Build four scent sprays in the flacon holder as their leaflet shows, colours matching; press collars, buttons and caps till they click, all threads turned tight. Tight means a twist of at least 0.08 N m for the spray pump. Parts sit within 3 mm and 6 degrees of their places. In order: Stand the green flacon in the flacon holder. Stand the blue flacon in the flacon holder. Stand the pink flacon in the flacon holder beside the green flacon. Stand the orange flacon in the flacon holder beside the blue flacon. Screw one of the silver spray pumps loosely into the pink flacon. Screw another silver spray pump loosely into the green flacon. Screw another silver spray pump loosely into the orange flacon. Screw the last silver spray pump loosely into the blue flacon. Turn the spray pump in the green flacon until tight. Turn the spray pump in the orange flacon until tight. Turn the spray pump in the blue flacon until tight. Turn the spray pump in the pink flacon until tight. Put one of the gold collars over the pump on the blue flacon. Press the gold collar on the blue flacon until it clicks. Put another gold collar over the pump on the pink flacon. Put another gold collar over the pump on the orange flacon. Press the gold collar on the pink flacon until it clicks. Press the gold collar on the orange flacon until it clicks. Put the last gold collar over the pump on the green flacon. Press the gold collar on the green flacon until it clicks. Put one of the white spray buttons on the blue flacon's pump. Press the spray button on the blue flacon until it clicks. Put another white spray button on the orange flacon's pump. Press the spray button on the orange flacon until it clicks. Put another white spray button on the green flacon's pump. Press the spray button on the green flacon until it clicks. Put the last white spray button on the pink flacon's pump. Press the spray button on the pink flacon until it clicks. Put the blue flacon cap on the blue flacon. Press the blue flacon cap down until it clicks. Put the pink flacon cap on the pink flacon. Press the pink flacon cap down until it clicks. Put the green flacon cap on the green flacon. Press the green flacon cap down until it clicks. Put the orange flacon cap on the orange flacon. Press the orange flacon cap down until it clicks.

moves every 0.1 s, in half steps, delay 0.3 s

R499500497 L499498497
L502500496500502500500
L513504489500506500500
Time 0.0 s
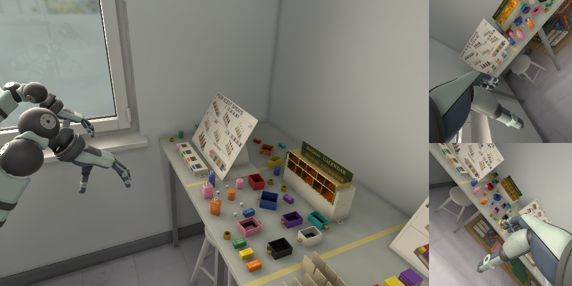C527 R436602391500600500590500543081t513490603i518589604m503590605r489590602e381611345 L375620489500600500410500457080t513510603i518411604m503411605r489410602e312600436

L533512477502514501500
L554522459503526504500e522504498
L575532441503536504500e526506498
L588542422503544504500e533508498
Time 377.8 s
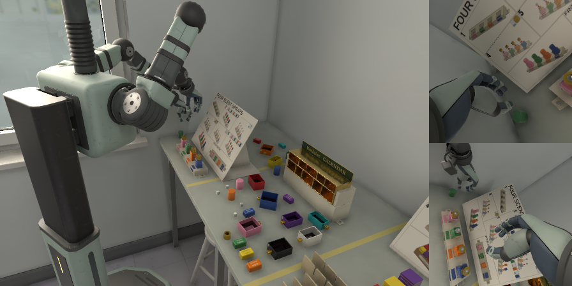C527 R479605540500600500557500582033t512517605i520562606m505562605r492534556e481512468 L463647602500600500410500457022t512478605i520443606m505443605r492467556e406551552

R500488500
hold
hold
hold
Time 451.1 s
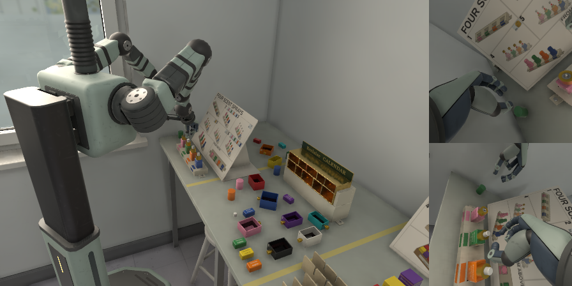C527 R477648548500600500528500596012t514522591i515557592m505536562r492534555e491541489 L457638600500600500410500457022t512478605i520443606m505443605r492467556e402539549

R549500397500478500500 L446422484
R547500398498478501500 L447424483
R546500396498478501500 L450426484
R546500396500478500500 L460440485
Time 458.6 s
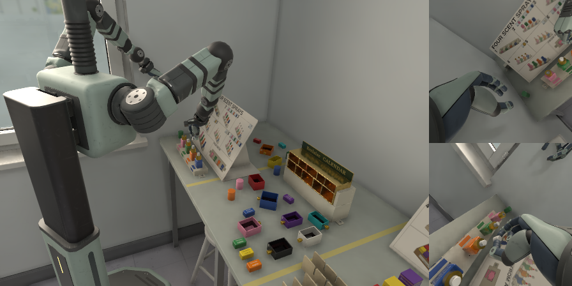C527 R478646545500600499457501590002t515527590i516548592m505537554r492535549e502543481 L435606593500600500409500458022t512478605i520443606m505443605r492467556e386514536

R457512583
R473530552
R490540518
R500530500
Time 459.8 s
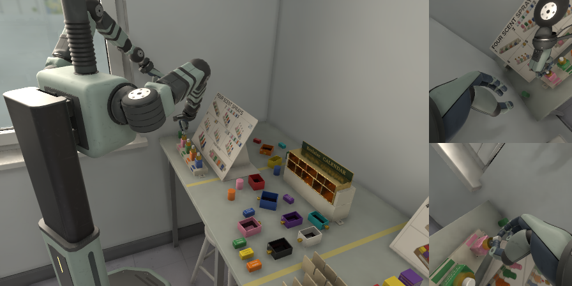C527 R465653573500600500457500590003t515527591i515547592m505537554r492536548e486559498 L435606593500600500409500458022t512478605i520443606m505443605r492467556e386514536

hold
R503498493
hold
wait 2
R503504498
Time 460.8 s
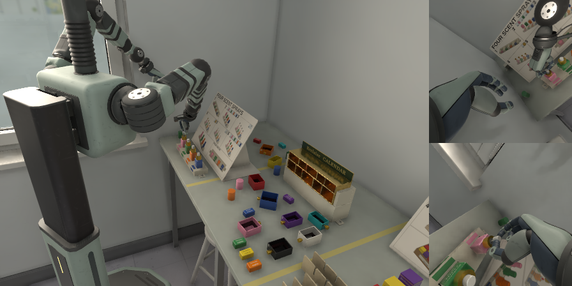C527 R466654573500600500457500590003t515527591i515547592m505537554r492536548e486560498 L435606593500600500409500458022t512478605i520443606m505443605r492467556e386514537

hold
R501502497
hold
hold
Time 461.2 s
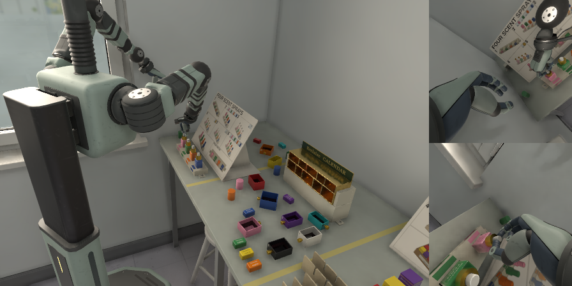C527 R466656573500600500457500590003t515527591i515547592m505537554r492536548e486562498 L435606593500600500409500458022t512478605i520443606m505443605r492467556e386514537

hold
Rt500502499i500498499
R502500496t500501500i500499500
R501498494t500499500i500501500
Rt500499500e508508497
Rt500498500i500501500
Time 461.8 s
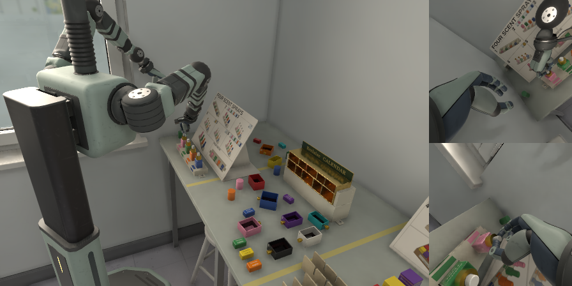C527 R466656573500600500457500590003t515527591i515548592m505537554r492536548e486562498 L435606593500600500409500458022t512478605i520443606m505443605r492467556e386514537

R502498496i500501500
R500488496t500495500i499505500
R500478496t500496500i499507500m500499504r500499504
R501476497t500499499m500499506
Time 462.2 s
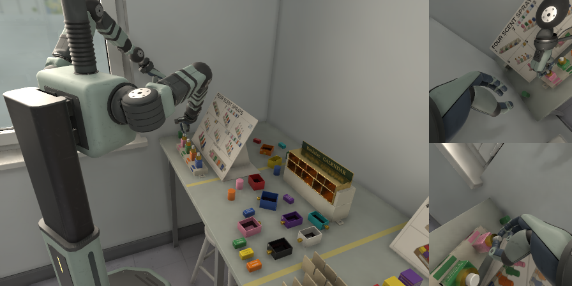C527 R466656573500600500457500590005t515525591i515549592m505537554r492536548e488562498 L435606593500600500409500458022t512478605i520443606m505443605r492467556e386514537

R501480497i500502499m500499506r500499505
R499488498m500500504r500499504
R499494498
Rm500501502r500500502
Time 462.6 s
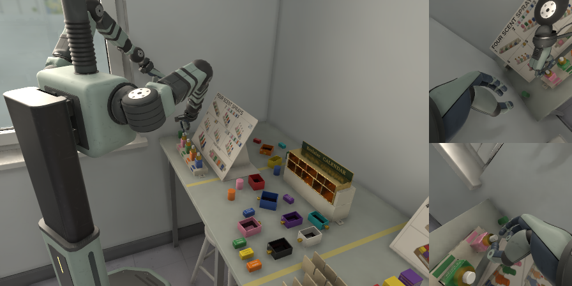C527 R467652573500600500457500590011t515522591i514556592m505536559r492535551e488559497 L435606593500600500409500458022t512478605i520443606m505443605r492467556e386514537

hold
hold
R499498498t500503500i500497500
R497498502t500505500i501496500
Ri501496500
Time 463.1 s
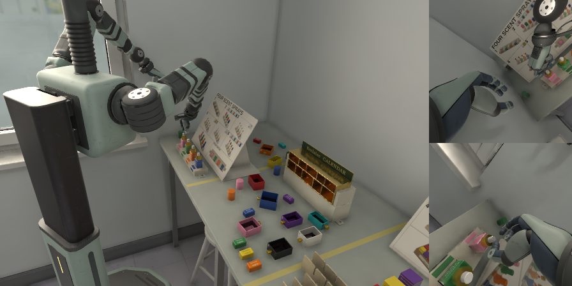C527 R466652573500600500457500590010t515523590i515555591m505537562r492534555e488559497 L435606593500600500409500458022t512478605i520443606m505443605r492467556e386514537

R499500498i501496500
Ri500496500
R501502497t500501500i500496500
Rt500502500i500496500
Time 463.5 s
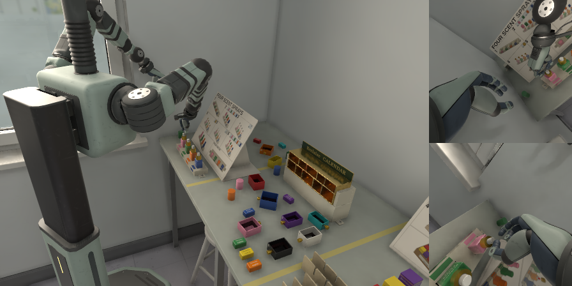C527 R466652574500600500457500590004t515528590i516551591m505537563r492534555e487559497 L435606593500600500409500458022t512478605i520443606m505443605r492467556e386514537

R500502496t500503500i501496500
Rt500504500i501496500
R500504496i500496500
R499506498t500504500
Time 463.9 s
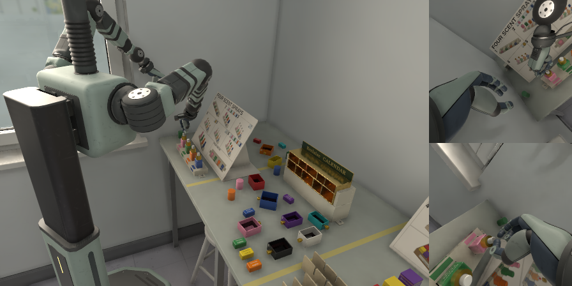C527 R466652574500600500457500590000t515530590i516546592m505537563r492534555e487559497 L435606593500600500409500458022t512478605i520443606m505443605r492467556e386514537

R499508498t500504500
R501508497t500504500
R501508497t500501499i501498499m500500499
R500512496t500503497i501495497m500500497r500500498
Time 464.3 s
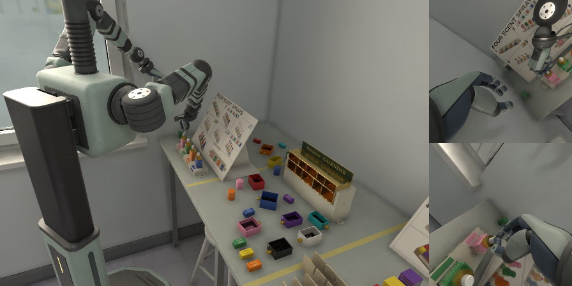C527 R466654574500600500457500590000t515533591i516543592m505537563r492534555e487561498 L435606593500600500409500458022t512478605i520443606m505443605r492467556e386514537

R500514496
R501516494m500500497r500500497
R501516494t501504499m500500497
R500518493r500500498
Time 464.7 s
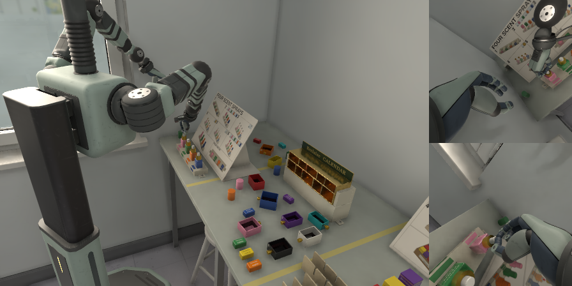C527 R466654574500600501457499590000t514533589i516542590m505537560r492534554e487562498 L435606593500600500409500458022t512478605i520443606m505443605r492467556e386514537

Rm500500497r500500498
hold
Rm500500498r500500498
R500518493
hold
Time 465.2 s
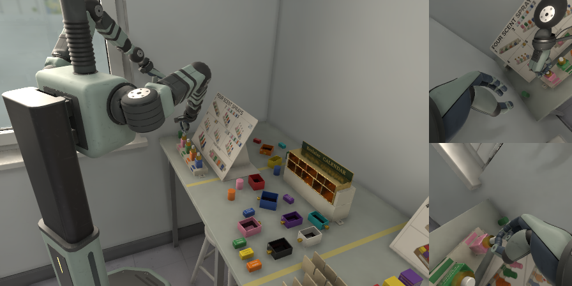C527 R466654574500600501457499590000t514533589i516542590m506537556r492534550e487562498 L435606593500600500409500458022t512478605i520443606m505443605r492467556e386514537

Rm500500499r500501499
R500508493t500500501i500501501m500500501r500500501
R500496493t500494502i499509502m500501503r500500504
R501490494t500489502i498514502m500500503r500499505
R500486496t500488502i498514501m500499506r500500505
R500482496t500493500i499508500m500500504r500500503
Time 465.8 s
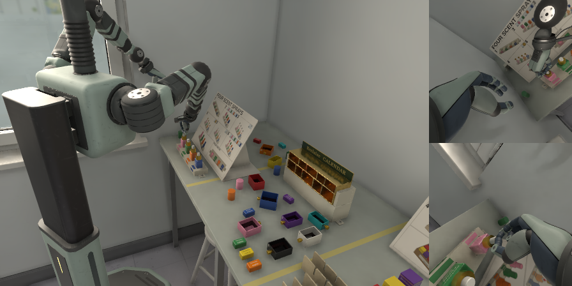C527 R466654574500600500457500590000t514533589i516543590m506537555r492534550e487561498 L435606593500600500409500458022t512478605i520443606m505443605r492467556e386514537

R500482496t500498500m500500504
R500488496
hold
Ri500499500
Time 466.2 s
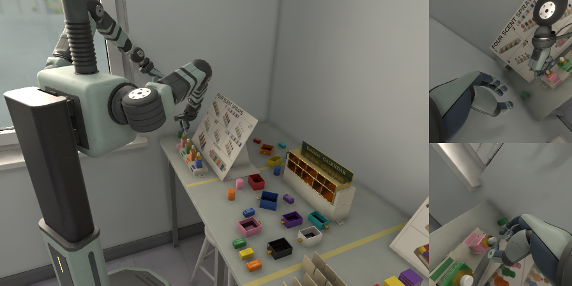C527 R466652574500600500457500590013t514522591i514557591m506537561r492534555e487559497 L435606593500600500409500458022t512478605i520443606m505443605r492467556e386514536

hold
hold
hold
R500480493 L500488496
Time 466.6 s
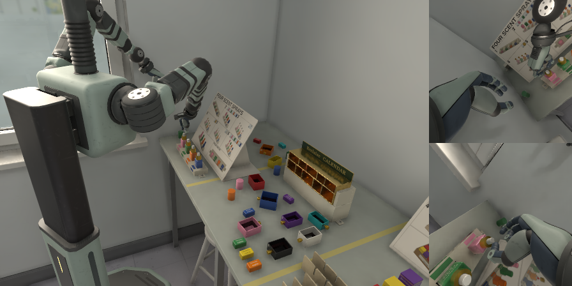C527 R466651573500600500457500590012t514522591i514557591m506537563r492534555e487558497 L435606593500600500409500458022t512478604i520443606m505443605r492467556e386514537

R501464483 L501480497
R505466455500508500500 L501484497
R508480422500516500500
R510490402500520500500
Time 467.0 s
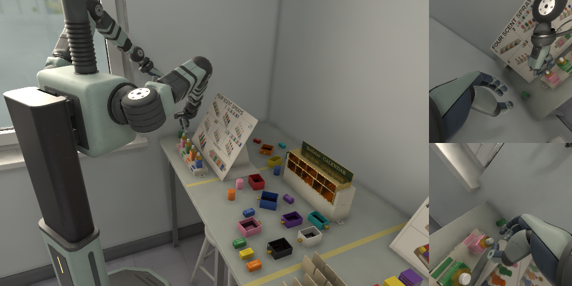C527 R466648572500600500457500590012t514522591i514557591m506537563r492534556e488555496 L435604593500600499409500457022t512478605i520443606m505443605r492467556e385513536

R510496398500520500500
R509498400500518500500
R506500407500518500500
R505500421500514500500
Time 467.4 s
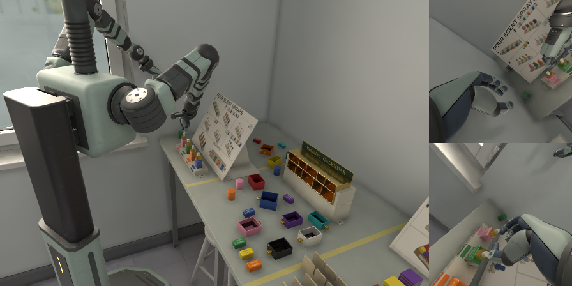C527 R468645554500600500469500595012t514522591i514557591m506537563r492534556e495544488 L435604593500600500409500458022t512478605i520443606m505443605r492467556e385513536

R504498441500510500500e520492476 L498498497
R502498466497506499500e512498485
Re504498495
hold
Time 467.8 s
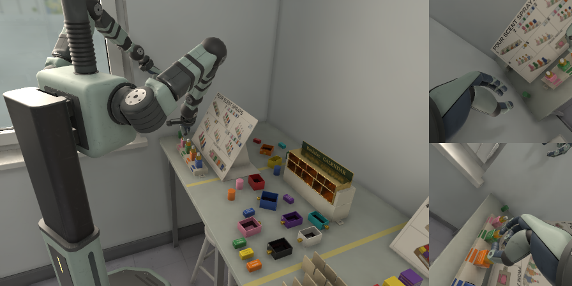C527 R469645540500600501479499598012t514522591i514557591m506537563r492534556e499540483 L435604593500600500409500458022t512478605i520443606m505443605r492467556e385513536

R499500498
hold
hold
R499500498 L501498494
